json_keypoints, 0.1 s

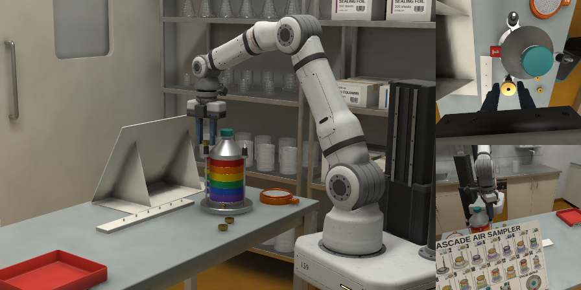R 166 -544 221, 1 0 -100, -51 86 -1, 33. Base. Camera 1144 1181 621, -50 -84 -20, -86 51 0
{"arm": {"points": [165.5, -543.4, 340.8, 179.7, -566.5, 220.9, 153.1, -520.9, 220.6]}, "base": [0.0, 0.0, 0.000]}

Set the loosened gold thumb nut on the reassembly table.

{"arm": {"points": [164.9, -544.1, 340.6, 170.2, -561.2, 220.6, 162.5, -526.3, 220.6]}}
